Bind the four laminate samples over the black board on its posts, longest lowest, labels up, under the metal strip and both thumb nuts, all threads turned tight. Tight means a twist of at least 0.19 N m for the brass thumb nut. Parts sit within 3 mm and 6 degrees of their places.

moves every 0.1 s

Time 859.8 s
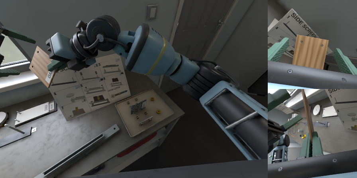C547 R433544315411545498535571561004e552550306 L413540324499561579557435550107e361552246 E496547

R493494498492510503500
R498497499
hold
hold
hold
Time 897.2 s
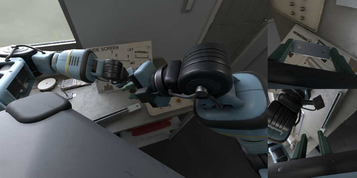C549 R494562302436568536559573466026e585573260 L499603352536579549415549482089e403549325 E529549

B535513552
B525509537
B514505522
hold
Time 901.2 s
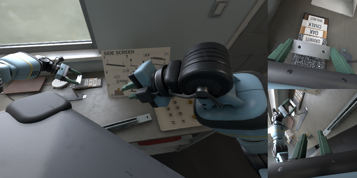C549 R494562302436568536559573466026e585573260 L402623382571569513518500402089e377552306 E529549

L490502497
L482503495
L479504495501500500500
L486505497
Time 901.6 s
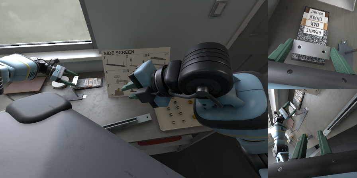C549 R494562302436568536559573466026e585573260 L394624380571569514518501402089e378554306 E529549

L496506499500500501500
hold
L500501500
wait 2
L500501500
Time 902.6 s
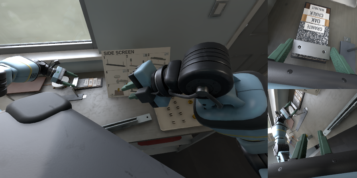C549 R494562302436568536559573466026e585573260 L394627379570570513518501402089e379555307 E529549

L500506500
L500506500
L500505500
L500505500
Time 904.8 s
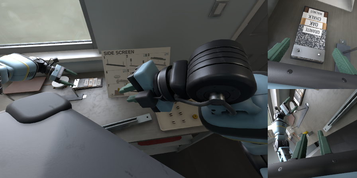C549 R493558295434566535558575468026e585572260 L395621379571569512518498402102e377553305 E529549

R498493489 L519459492491501496500
L528460488488501494497
L536462486488501494500
L540464485490501495496
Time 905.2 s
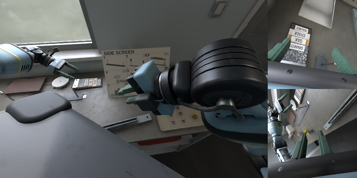C549 R493557293433566534558575468026e585571260 L408604374576565500517481403095e372547301 E529549

L543466484491500496500
L545468483492500496496
L546470483493501496500
L547472483494501497496
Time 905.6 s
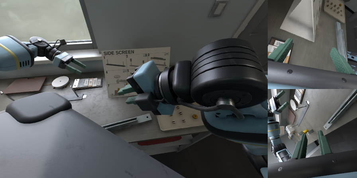C549 R493557293433566534558575468026e585571261 L428590366579561493515469406087e369544296 E529549

L548474483495500497500
L548476482495500497497
L547480482496500498500
L546484483497500498496
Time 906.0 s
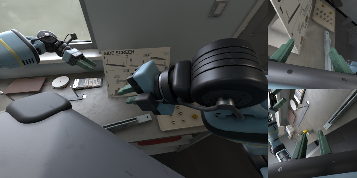C549 R493557293433566534558575468026e585571261 L449581359581558489514463408080e369543296 E529549

L546486483497500498500
L548486483498501498496
L550488482498501498500
L552490481498500498497
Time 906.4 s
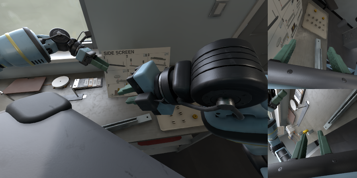C549 R493557293433566534558575468026e585571261 L470575351582555486513459410073e372544301 E529549

L552493481e515501519
L553496481499500499496e518499521
L553498481500500499500
L553502481500500499496
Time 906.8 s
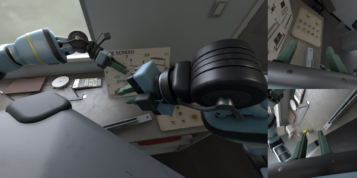C549 R493557294433566534558575468026e585572261 L494574342583554486512458410065e380544310 E529549

L552503481
L552506481501500500496
L552509481502500500500e535499525
L552513481502500500496e537499524
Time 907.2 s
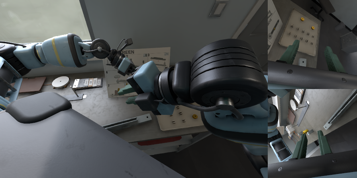C549 R493557294433566534558575468026e585572261 L516577334583554486512460409057e394546321 E529549

L550515483503500500500e540499522
L550518483503500500496e545497521
L549520483504499501500e546500518
L548524483504499501495e550503515
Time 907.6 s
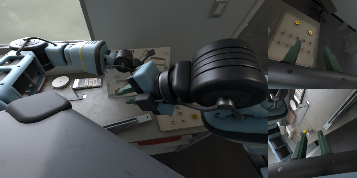C549 R493557294433566534558575468026e585572261 L538585326582555489512464407048e414545330 E529549

L547526485505500501500
L546529486506500502500
L544532487507499502500
L543534487508499502500
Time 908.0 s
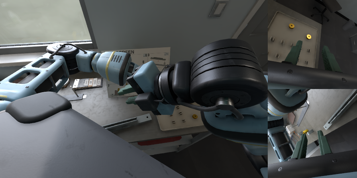C549 R493557294433566534558575468026e585572261 L558598319581558494512473405048e436551334 E529549

L541537489509499503500
L539539490510499503500e546527491
L537541492513499504500
L534541494514499505500
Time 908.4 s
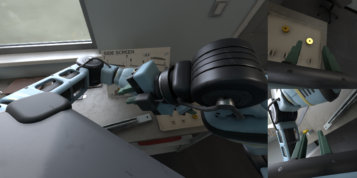C549 R493557293433566534558575468026e585571261 L575614314578562503513489401048e456563330 E529549

L527535496512499504500
L518526499508499503500
L508514502504500502500
L501505502502500501500
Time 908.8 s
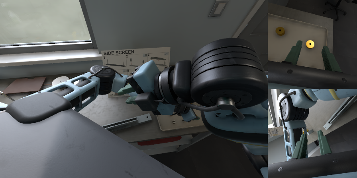C549 R493557293433566534558575468026e585571261 L582623314576564510513500401048e467569324 E529549

hold
L499501501
hold
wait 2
L500501501
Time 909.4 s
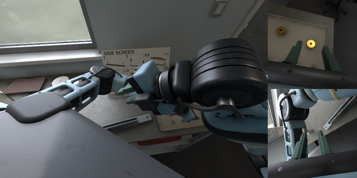C549 R493557293433566534558575468026e585571261 L582623314576564510513500401048e467570324 E529549

hold
hold
hold
L504507500
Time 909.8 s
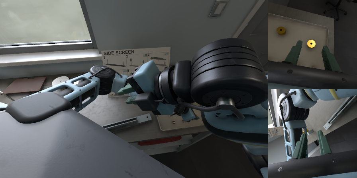C549 R493557293433566534558575468026e585571261 L582624314576564510513500401048e467570324 E529549

L508514500e509505494
L513519501e514507491
L516520502e517508489
L513519501
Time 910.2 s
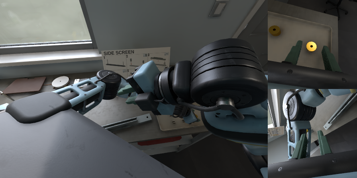C549 R493557293433566534558575468026e585572261 L588632314576565510513500401048e473573321 E529549

L510513501
L505506501
hold
hold
L500500500500500500464
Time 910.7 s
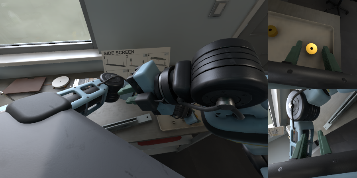C549 R493557293433566534558575468026e585571261 L590635315576564510513500401048e476574318 E529549

hold
hold
hold
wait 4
L500499499
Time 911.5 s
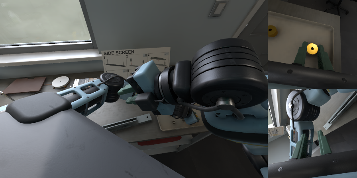C549 R493557293433566534558575468026e585571261 L590635315576564510513500401024e476574318 E529549

hold
hold
hold
L500492500
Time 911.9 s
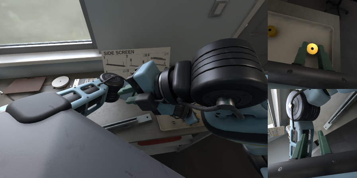C549 R493557293433566534558575468026e585571261 L590634314576564510513500401024e476574318 E529549

L498483501499500500500
L489471504496500499500
L478465507493501498500e473476521
L464467510490502497500e460473525
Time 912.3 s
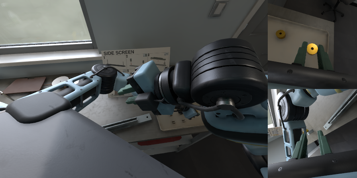C549 R493557294433566534558575468026e585572261 L583622317577563505512493401024e469568324 E529549

L455474513488503496500e451474523
L449480515488502497500e447475519
L448481515490502497500e447472515
L447485515492501498500e449471510
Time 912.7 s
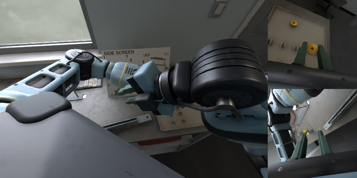C549 R493557293433566534558575468026e585571260 L561613323580559493509477403024e447557332 E529549

L446486516493501499500e451470505
L446488516493501499500e451472501
L446490516494500499500e447488495
L446491516495500500500
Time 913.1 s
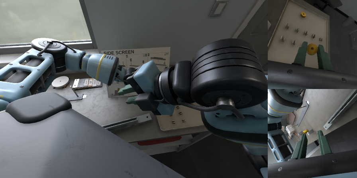C549 R493557294433566534558575468026e585572261 L538608330581558488509468406024e425548333 E529549

L446491515496500500500
L446493515496500500500
L448493515496499500500
L449494515497499500500
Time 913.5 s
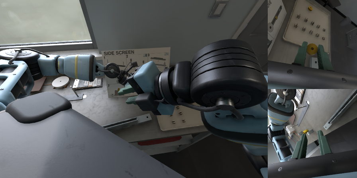C549 R493557294433566534558575468026e585572260 L515604336581557486510463408024e402552325 E529549

L449495515497499500500
L451496514
L454497513498499500500
L456497513
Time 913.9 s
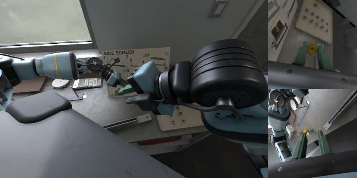C549 R493557294433566534558575468026e585572260 L494602342581556486512460409024e386552315 E529549

L456497513499499501500
L453497514499498501500
L450498514499498501500
L449499514499498501500
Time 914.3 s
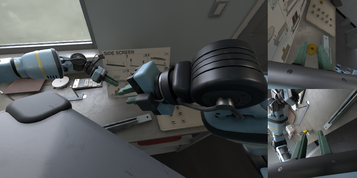C549 R493557294433566534558575468026e585572261 L473601348581557487514459410024e376549305 E529549

L449500514499498501500
L447500515500497502500
L446502515501497502500
L445503515501496502500
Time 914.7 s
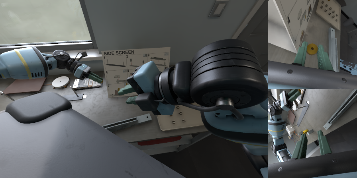C549 R493557294433566534558575468026e585572261 L450602355580559491519460411024e370545297 E529549

L444503515501496502500
L445504515502496502500
L445506515503495502500e494499490
Re499502502 L445507515504494503500e495501491
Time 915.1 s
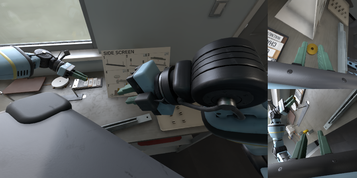C549 R492556293433566534557575468026e585571260 L425603361579562499527463411024e366542292 E529549

L446508515504494503500
L447509515506493503500
L448515515507492504500
L447517517510489505500
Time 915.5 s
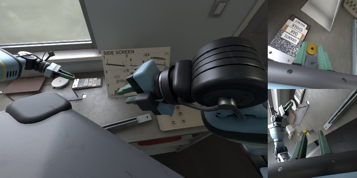C549 R493556293433566534558575468026e585571261 L402608368575565514539474412024e365542290 E529549

L450520518513486506500
L458523519516484507500
L468524519517484507500
L482523516511489505500
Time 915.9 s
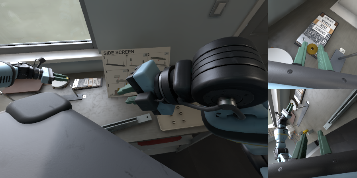C549 R493556293433566534558575468026e585571261 L385618376562565544559498419024e364542287 E529549

L494519512505495502500
L501511507
hold
hold
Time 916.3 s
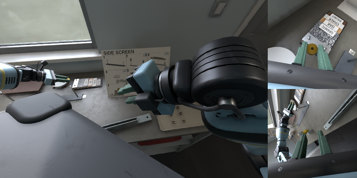C549 R493556293433566534558575468026e585571261 L385622378561564546561500420024e365544290 E529549

hold
L505500506
L510501512
L516501518
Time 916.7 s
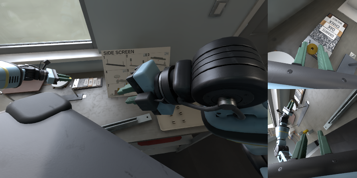C549 R493556293433566534558575468026e585571261 L387622381561564546561500420024e366545292 E529549

L519501521
L514503516
L505505507
L501504501
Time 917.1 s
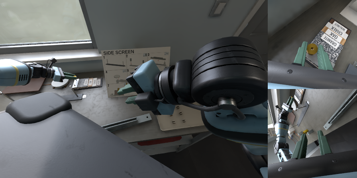C549 R493556293433566534558575468026e585571261 L392623387561564546561500420024e370548297 E529549

hold
hold
hold
L500501500
L500502500
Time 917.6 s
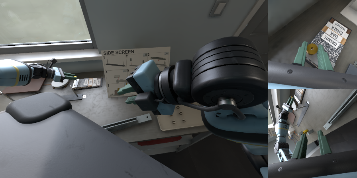C549 R493556293433566534558575468026e585571261 L392624387561564546561500420024e370548297 E529549

L500504500
L500505500
L500505500
L500505499
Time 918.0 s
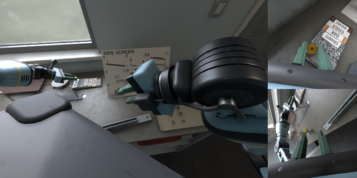C549 R493556293433566534558575468026e585571261 L392626387561564546561500420024e370549298 E529549

L500505499
L499505500
L499504500
hold
